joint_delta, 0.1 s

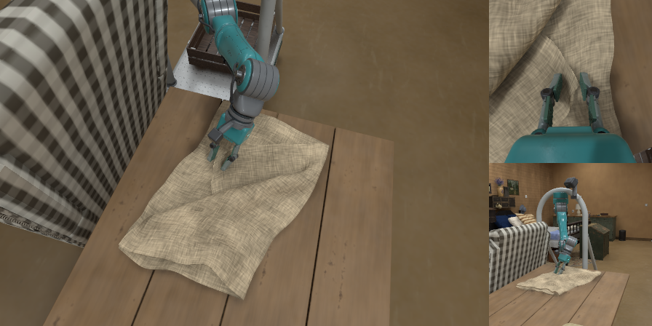R joints -31 37 75 -26 -95 -138, 995 292 840, 45 -25 -86, -33 -94 10, 33. Camera 1294 416 1463, -44 -9 -89, -27 96 4

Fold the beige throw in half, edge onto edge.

R498506490501499503491
